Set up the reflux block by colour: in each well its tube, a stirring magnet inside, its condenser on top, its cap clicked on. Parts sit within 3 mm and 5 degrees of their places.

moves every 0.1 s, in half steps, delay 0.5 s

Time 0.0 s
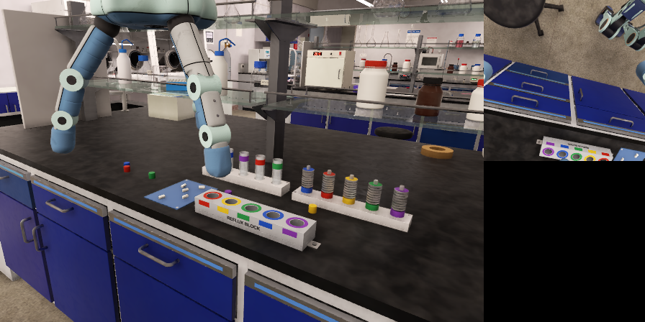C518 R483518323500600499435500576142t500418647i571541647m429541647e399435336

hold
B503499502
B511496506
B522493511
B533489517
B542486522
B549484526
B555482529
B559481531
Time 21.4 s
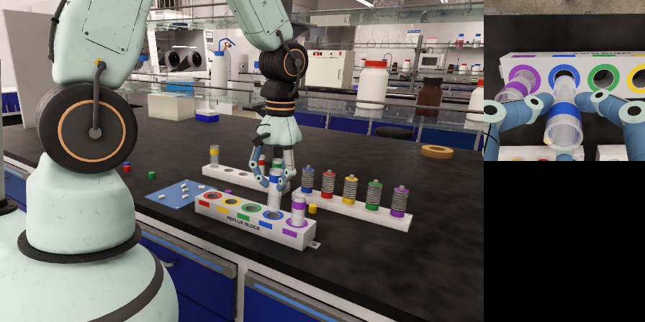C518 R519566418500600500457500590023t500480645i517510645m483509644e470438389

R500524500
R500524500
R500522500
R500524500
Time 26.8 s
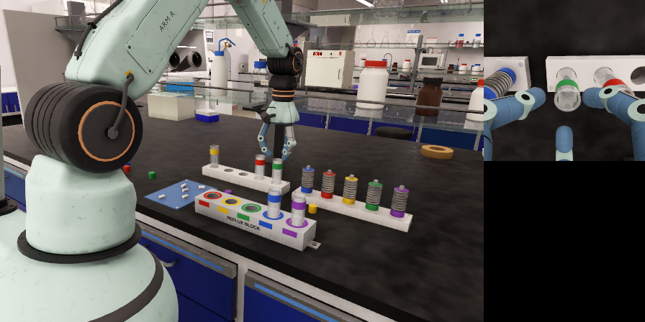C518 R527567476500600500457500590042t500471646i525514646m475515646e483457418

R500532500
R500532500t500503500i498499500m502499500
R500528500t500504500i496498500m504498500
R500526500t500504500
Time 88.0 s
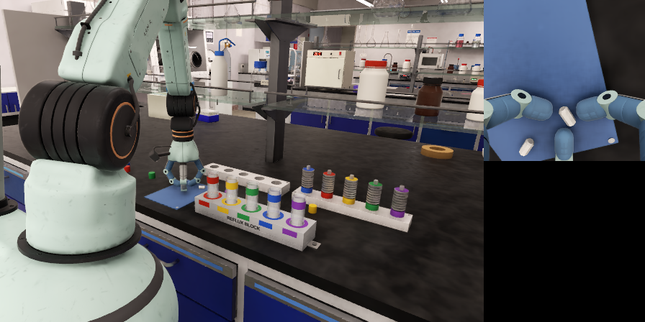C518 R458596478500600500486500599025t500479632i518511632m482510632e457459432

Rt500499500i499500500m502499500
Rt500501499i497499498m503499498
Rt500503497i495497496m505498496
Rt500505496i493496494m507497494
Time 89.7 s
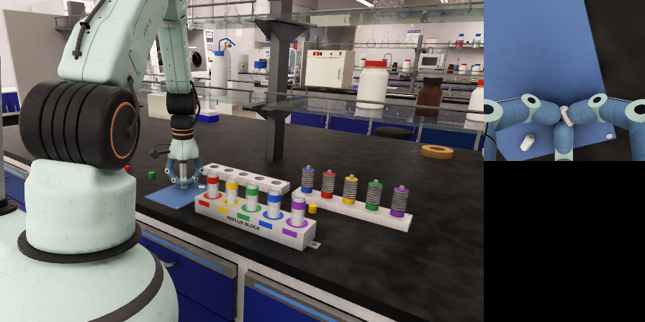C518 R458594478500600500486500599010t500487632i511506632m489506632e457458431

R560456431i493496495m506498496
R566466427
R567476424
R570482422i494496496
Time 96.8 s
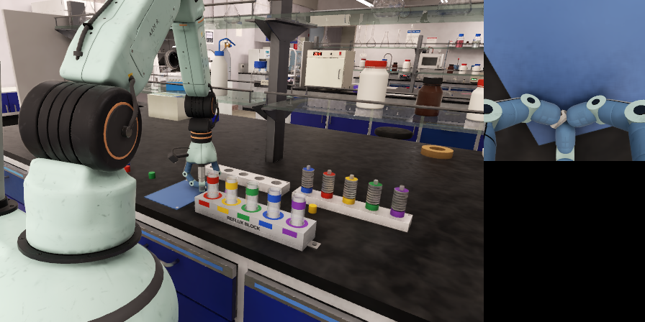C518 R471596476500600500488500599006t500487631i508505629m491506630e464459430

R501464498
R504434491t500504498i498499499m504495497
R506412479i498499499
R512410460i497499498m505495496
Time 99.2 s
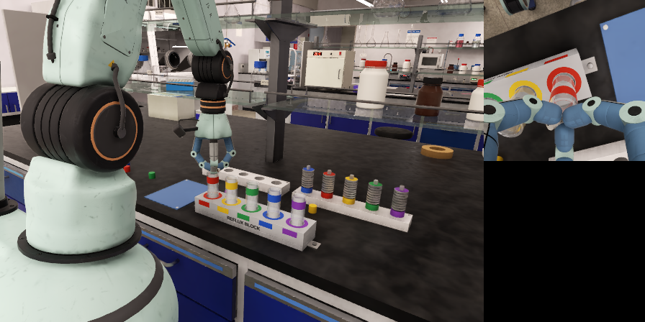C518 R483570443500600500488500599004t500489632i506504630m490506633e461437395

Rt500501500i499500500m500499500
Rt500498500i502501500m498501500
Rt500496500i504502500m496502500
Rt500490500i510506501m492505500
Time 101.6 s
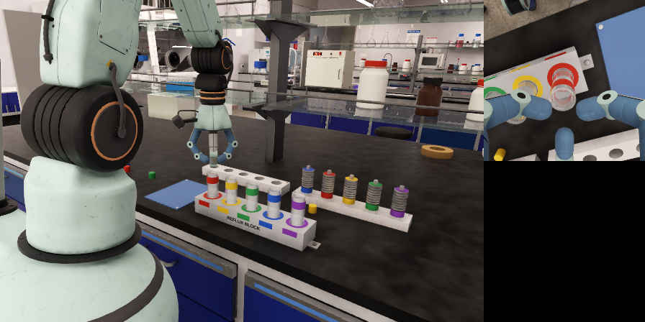C518 R483565444500600500488500599026t500479632i518511632m482511633e459436392

hold
hold
R513500490500498500500t500504499i496498499m504497499
R526498483500494500500t500514500i490494500m510494500
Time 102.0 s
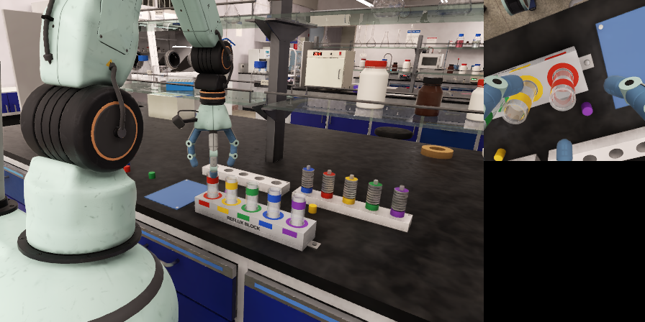C518 R483565444500600500488500599106t500438650i552530650m448530650e459436392

R535496477500492500500
R538496474500492500500t500510499i491495499m509495499
R548496467500492500500t500506499i491495499m509495499
R557496460500490500500t500504500i491495500m510495500
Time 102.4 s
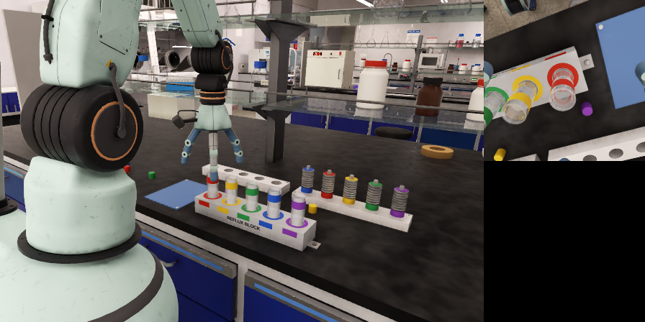C518 R483565444500600500488500599142t500418647i571541647m429541647e459436392

R562496458501490498500t500505500i490494500m511494500
R562494458499490497500t500506500i490494500m511494500
R561496460498488499500t500507500i490494500m510494500
R561498460498488499500t500508500i490494500m510494500
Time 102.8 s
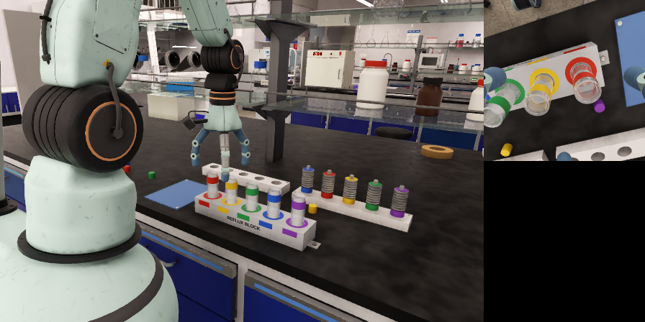C518 R489564439500600500483500598122t500432647i560535647m440535647e460436390

R564498459499488497500t500508500i490494500m510494500
R563498456499488497500t500509500i490494500m510494500
R562498458500490500500t500509500i489494500m510494500
R561500460500490500500t500511500i489494500m510494500
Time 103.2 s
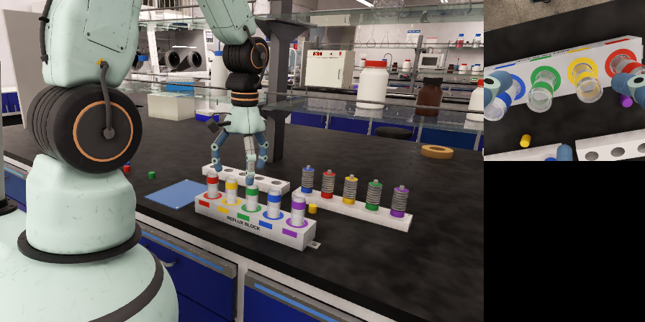C518 R501564431500600501476499597103t500437647i550529647m451529647e462435388

R556504462499492497500t500512500i494497500m504497500
R550508466499492497500t500512500i495497500m504497500
R534510479499492497500t500512500i497498500m503498500
R518512488498494499500t500501500i495497499m504498499
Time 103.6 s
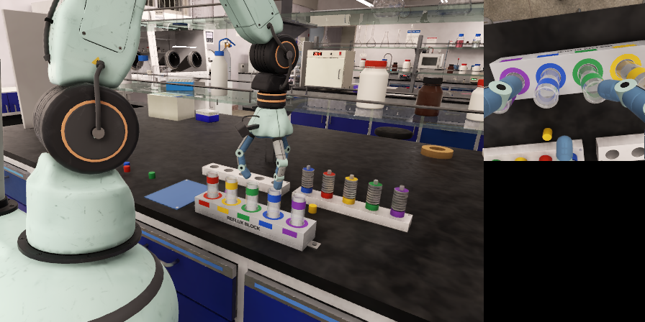C518 R516563420500600500466500594075t500448646i537521647m464521647e466436387

R507508494t500504498i491495497m509495497
Rt500501500i498499500m502499500
Rt500506499i496498499m504498499
Rt500502501i504502501m497502502
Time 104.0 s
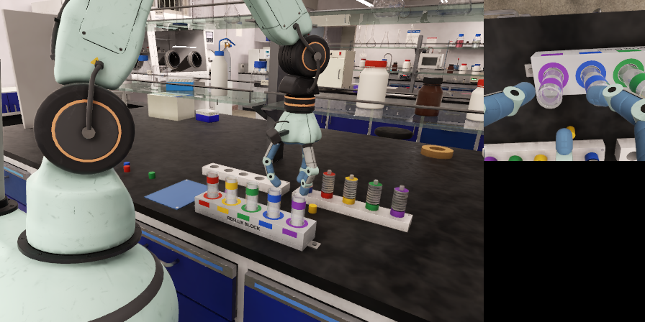C518 R529564412500600500460500592053t500462647i528516647m471516647e473438388

Ri501500500m501500500
R502508501t500500501i504502501m497502501
R502516501
R502524501t500501500
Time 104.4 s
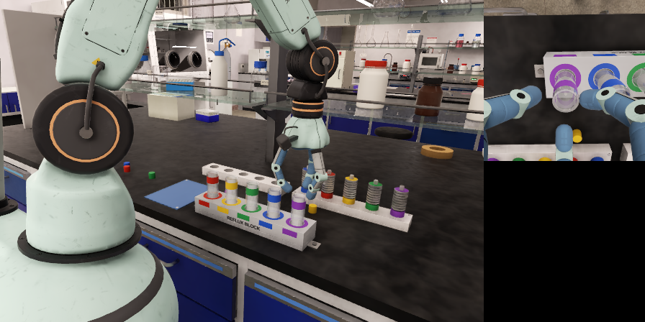C518 R531565410500600500457500590039t500468646i521512645m478512645e475439388

R500528500
R500530500
R500530500t500505500i496498500m504498500
R500528500
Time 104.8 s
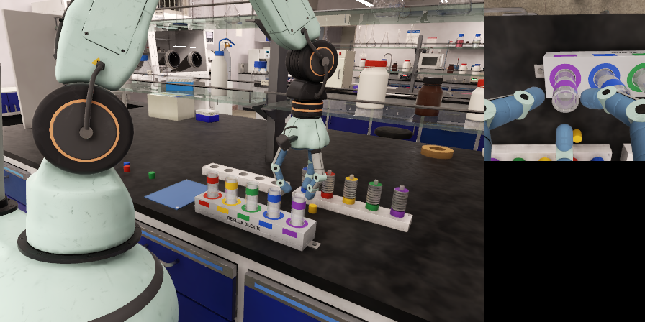C518 R531566410500600500457500590040t500470646i523513646m477513646e476439388

R500524500t500505500
R500514500t500505499i494496498m506496498
Rt500501500i499500500m500499500
Rm500500501
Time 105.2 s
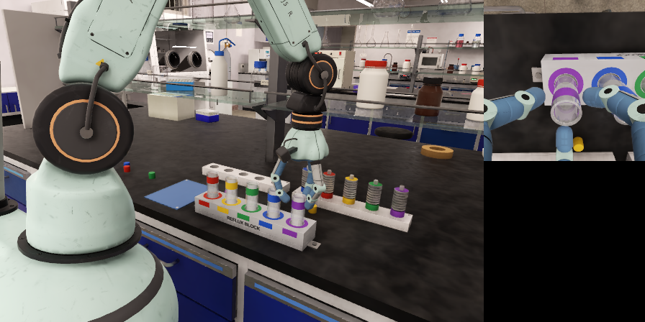C518 R532572410500600500457500590043t500470647i525514647m475515646e480441390

Rt500502500i498499500m502499500
R500500500t500509497i489494496m510494496
Rt500516493i481489490m519489490
Rt500515493i481489489m518490490
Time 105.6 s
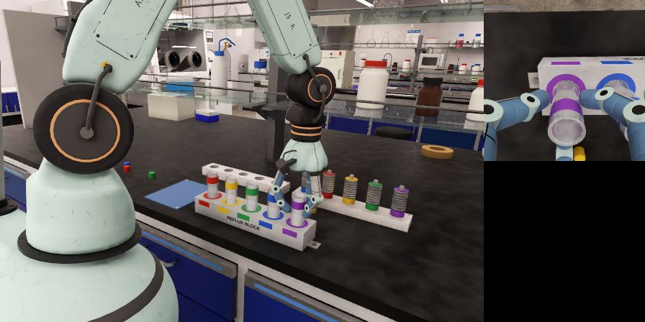C518 R532577410500600500457500590032t500476646i521512646m479512646e483444392

Rt500510496i486491493m512493494
Rt500509496i488492494m510494495
Rt500508496i489493494m509495495
Ri489494495m509495496
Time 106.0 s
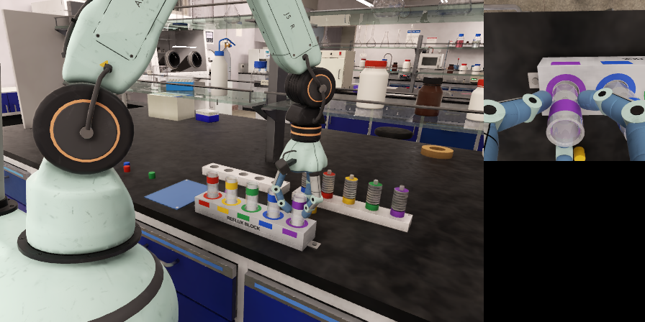C518 R532577410500600500457500590030t500478646i520512646m480511646e483444392

Rt500508497i490494495m508496496
R500494500
R500484500
R500472500
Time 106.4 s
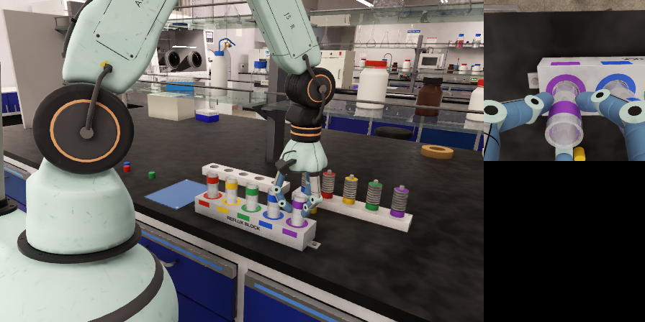C518 R531577410500600500457500590024t500480646i518510645m484509645e483444392

R500460500
R500448500
R498440499t500509496i488492494m510494495
R500434500t500511495i487492493m512493494
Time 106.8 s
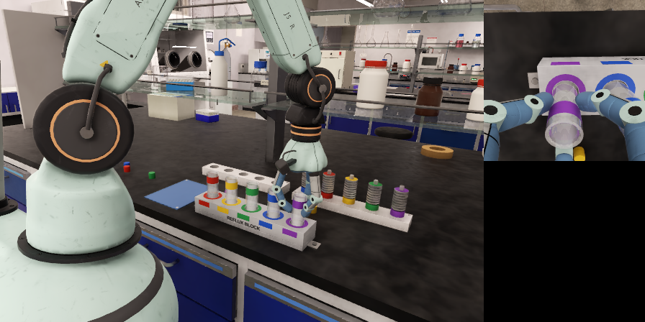C518 R531577410500600500457500590024t500480646i518510645m484509645e483443392

R500436500i486491493
R500444500499498508500
R502456501499498519500
R504472501500500528500
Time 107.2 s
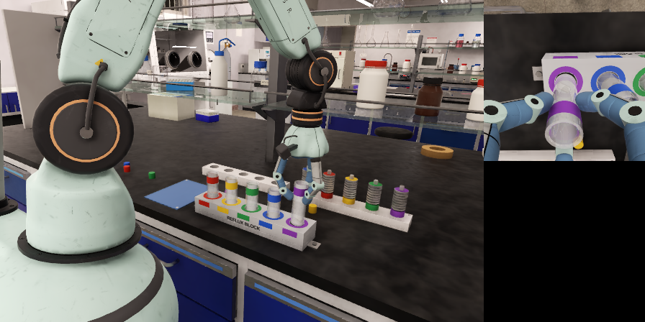C518 R532568410500600500457500590024t500480646i518510645m484509645e477440389

R506490502498500532500
R504500501498500532500
R504502501498500532500
R504500501496500531500
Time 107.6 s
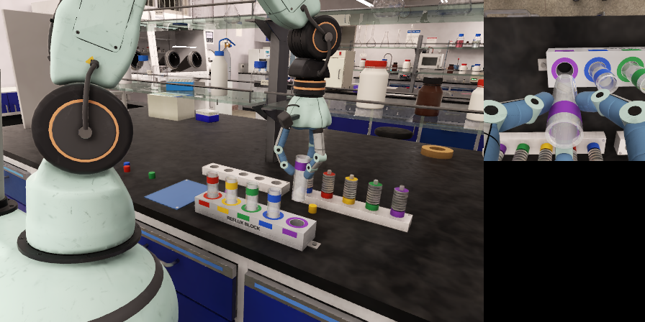C518 R531554410498600499457500590024t500480646i518510645m484509645e469437385

R504500500496500531500
R503502499498500532500
R503502499498500532500
R502502501500500517500
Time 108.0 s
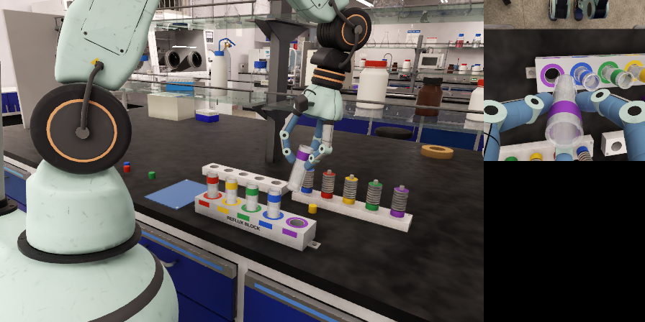C518 R531551410476597498458491590024t500480646i518510645m484509645e478440387

R500500500504500491500
R494498498507502471500
R493496497508502464500
R496498499507502466500
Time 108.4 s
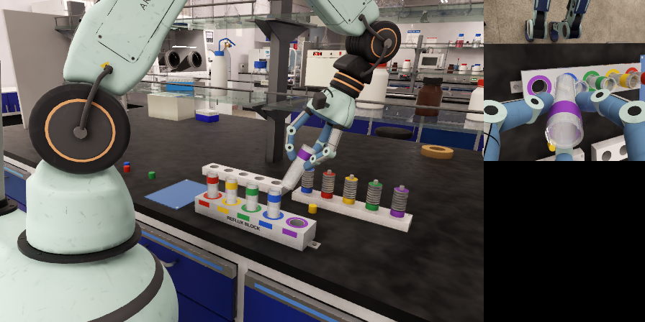C518 R531551410454589497461483591024t500480646i518510645m484509645e491447390

R498498499507502466500
R498498499507502466500t500510495i487491493m511494494
R496498500508502464500
R496498500507502466500
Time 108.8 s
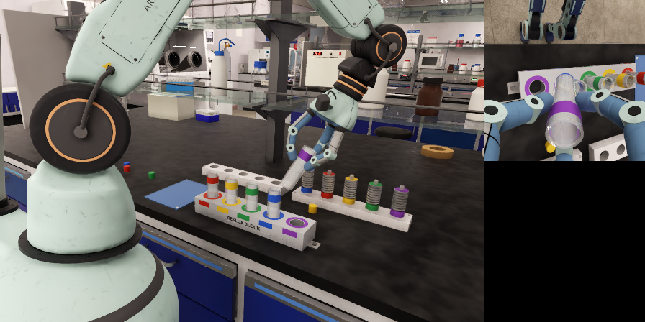C518 R532551410456590499461482590024t500480646i518510645m484509645e489446390

R496498499507502466500
R497500497509500467500t500512495i485491492m512493494
R496500499509500467500m513492493
R496500499507502466500i484491491
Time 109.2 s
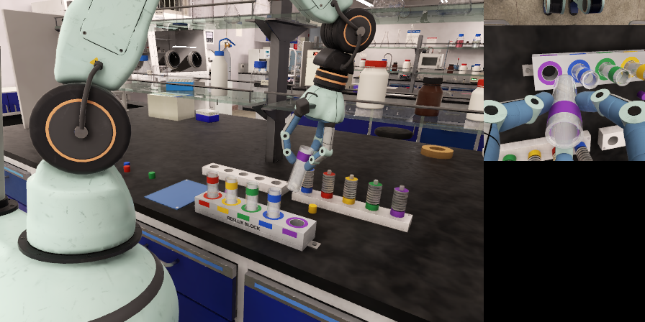C518 R532551410481598505458488590024t500480646i518510645m484509645e475439386

R496500499507502466500
R496500499509502467500
R496502499509502467500
R498500499503502482500i486491492m512493494
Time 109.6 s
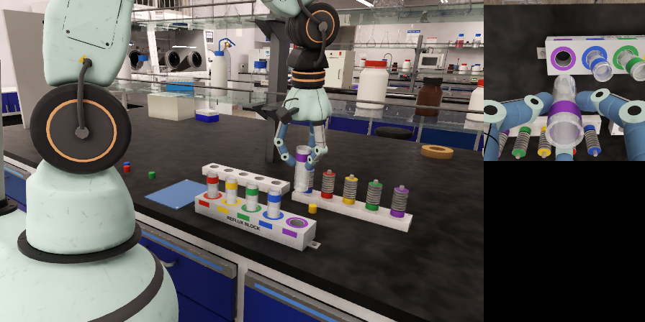C518 R532551410507599511456493590023t500480645i518510645m484509645e462434381

R502498501494500509500
R504498501489498528500
R506500502488500534500
R504500501488500534500
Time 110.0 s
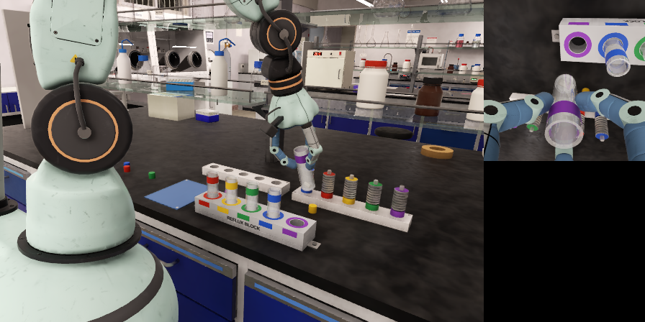C518 R531551410532593516457499590023t500480645i518510645m484509645e452432377

R504498501488498534500
R504498501488498534500
R504500501488500534500
R504500501489500532500
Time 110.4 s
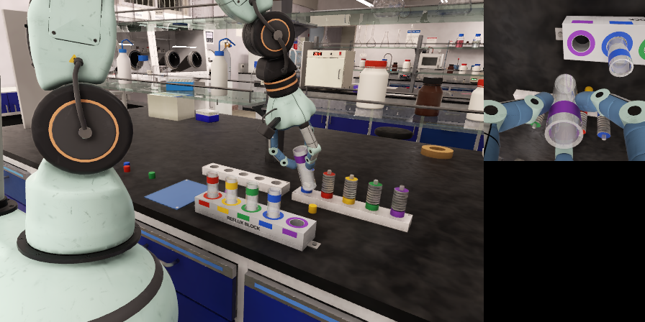C518 R531551410531594514457500590023t500480645i518510645m484509645e452432378

R504500501489498532500
R504500501488498534500
R504500501488500534500
R504502501490500535500
